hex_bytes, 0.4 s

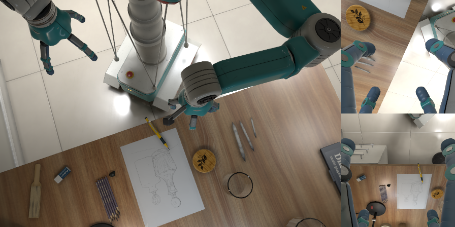R -244 620 302, 0 100 0, 90 0 -43, 126, tips 0 -73 123, 72 0 123, 0 72 123, -72 0 123. L 61 764 183, 0 100 0, -100 0 9, 84, tips 0 52 124, 46 0 124, 0 -46 124, -46 0 124. Camera 1027, 0 98 21, 100 0 0

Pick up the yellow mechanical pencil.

8008008008008008000008008008008008008008008008008008008007EE9549DC7EE7F247B93F80076B8007458008018008BB8018BB800801
